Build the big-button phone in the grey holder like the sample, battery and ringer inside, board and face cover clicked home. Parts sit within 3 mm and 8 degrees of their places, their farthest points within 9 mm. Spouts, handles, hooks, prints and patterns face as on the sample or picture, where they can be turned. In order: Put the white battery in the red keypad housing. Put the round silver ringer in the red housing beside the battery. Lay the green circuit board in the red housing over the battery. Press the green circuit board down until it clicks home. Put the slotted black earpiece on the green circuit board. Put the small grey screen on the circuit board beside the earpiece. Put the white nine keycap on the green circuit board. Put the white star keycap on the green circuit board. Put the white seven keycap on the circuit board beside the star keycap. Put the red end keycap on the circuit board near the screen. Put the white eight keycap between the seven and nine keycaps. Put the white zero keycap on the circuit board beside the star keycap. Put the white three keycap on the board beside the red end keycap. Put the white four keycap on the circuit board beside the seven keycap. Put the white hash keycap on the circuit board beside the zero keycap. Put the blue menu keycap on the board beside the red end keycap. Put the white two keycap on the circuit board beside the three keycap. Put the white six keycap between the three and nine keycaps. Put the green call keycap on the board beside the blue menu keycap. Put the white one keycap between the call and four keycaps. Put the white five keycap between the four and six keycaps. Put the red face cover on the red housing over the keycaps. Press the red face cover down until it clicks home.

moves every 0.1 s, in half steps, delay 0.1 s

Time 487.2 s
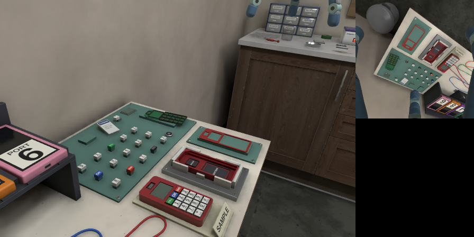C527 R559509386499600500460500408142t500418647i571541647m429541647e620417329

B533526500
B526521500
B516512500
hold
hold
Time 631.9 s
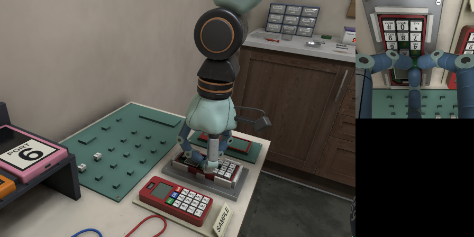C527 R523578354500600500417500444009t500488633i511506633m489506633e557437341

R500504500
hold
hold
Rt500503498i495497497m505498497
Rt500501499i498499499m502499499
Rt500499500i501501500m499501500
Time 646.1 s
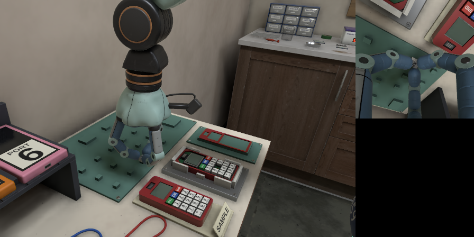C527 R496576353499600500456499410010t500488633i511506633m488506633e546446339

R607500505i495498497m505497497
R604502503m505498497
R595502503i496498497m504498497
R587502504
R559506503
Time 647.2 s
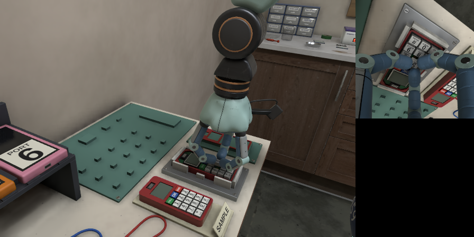C527 R531578354500600500457500410010t500488633i511506632m488506633e561435342

R500504500500496500500
R500510500500492500500
R500510500
R498508501
hold
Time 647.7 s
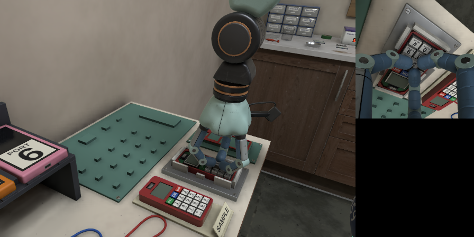C527 R530579354500600500460500408010t500488633i511506632m488506633e559436342

R500502500
hold
hold
Rt500502499i497499499m503498498
Rt500501499i499500499m501499499
Rt500499500i501501500m499501500
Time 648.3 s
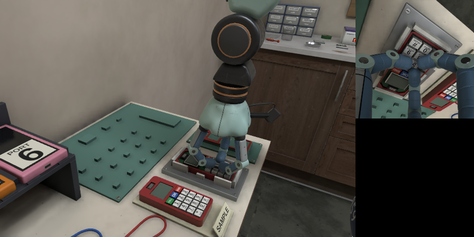C527 R530580354500600500460500408010t500488633i511506633m488506632e559436343

Rt500497500i502501500m498501500
hold
Ri502501500
R501498502t500494500i505503500m496503500
R502490506500506500500t500483501i515509500m486509500
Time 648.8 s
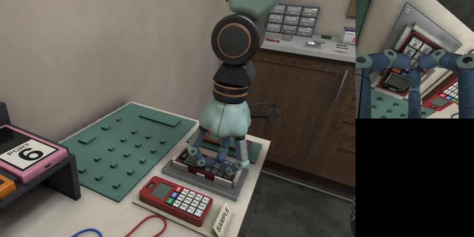C527 R530580355500600500460500408014t500485633i513507633m487507632e559436343

R506482515500518500500t500481506i521512510m479512510
R511480530499542498500t500481510m482510510
R516484541498564494500
R518492547500572494500t500494504i504502502
R518496549502574493500t500497501
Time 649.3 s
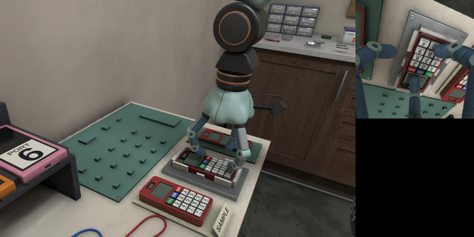C527 R533576360501600499435500424062t500461642i533519642m466519642e563434344

R519498551502574493500t500499500
R519500551502572493500t500500499
R519502551502574493500
R518502549503574492500
R517504549505574492500
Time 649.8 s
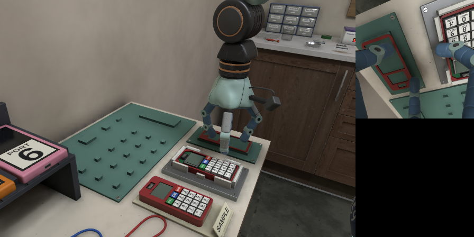C527 R538575374506600497402505483064t500460642i535520642m465520642e564435351

R518510547505572492500
R513516536503560492500
R509518524504546494500
R504512511503526497500
hold
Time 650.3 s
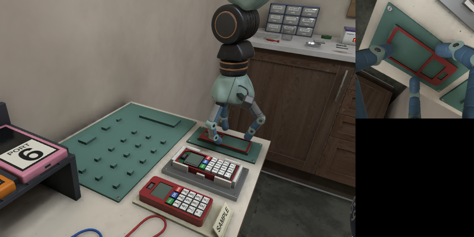C527 R542578385510599495410511542064t500460642i535520642m465520642e564439358

R500500500
hold
hold
R500506500
R502512499
R502512499
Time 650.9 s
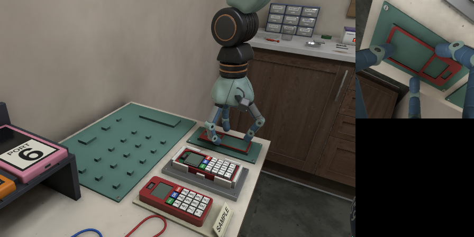C527 R542580385511599495411511545064t500460642i535520642m465520642e563440359

R502508499t500502498i496498494m504498494
R500504500t500506493
R498502501t500505494i496498494m504498494
Ri500500501m500501501
hold
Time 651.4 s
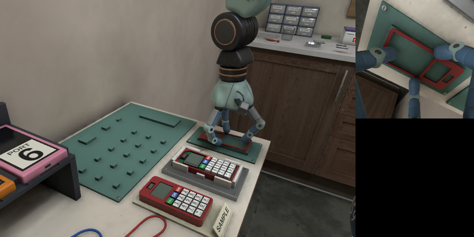C527 R542581385511599495411511545057t500465636i533518637m467518637e562441360

Rt500501500i498499500m502500500
Rt500500503i494497497m506497497
Rt500500504i493497496m507496496
hold
Rt500500501
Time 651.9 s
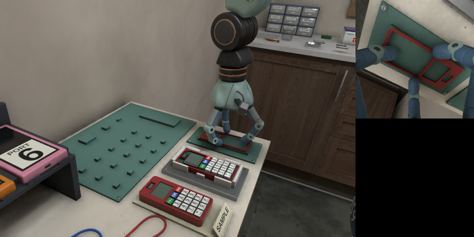C527 R542581385511599495411511545056t500465639i532516637m467517637e562441360

hold
R500498500
R499488496
R496476491
R484470468
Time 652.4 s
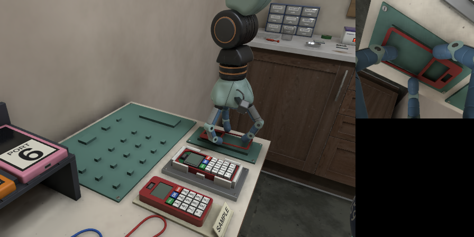C527 R542580384511599496411511545056t500466639i532516637m467516637e562441359

R470470443501500502500
R460480423
R455492414501500502500
R455500414499500503500
R461502425499500503500
